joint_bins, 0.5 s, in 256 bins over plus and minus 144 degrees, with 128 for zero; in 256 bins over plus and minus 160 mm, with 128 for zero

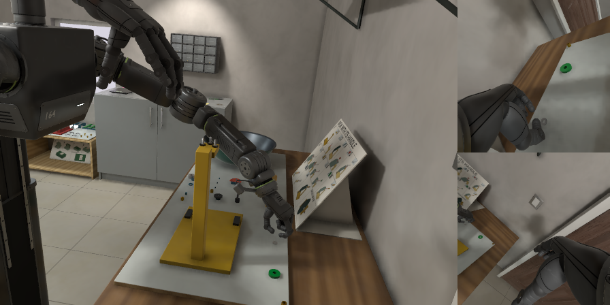R joints 4 119 21 121 104 -65 41, 432 -308 464, 0 0 -100, 100 0 0, 81, tips 13 -10 103, 18 89 104, 3 90 105, -11 90 102, -24 88 86. L joints 66 18 -92 53 66 -30 15, 659 72 36, 3 -2 -100, -86 50 -4, 6, tips 14 -25 90, 15 -52 91, 5 -36 61, -8 -34 55, -18 -33 50. Torso joints 785. Base. Camera 609 -731 538, -12 94 -33, 99 15 8

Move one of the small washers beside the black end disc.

128 128 128 128 128 128 128 255 128 128 128 128 128 128 128 128 128 128 128 128 128 128 128 128 128 128 128 128 128 128 24 129 128 129 128 127 129 128 128 128 128 128 129 128 127 128 128 128 128 128
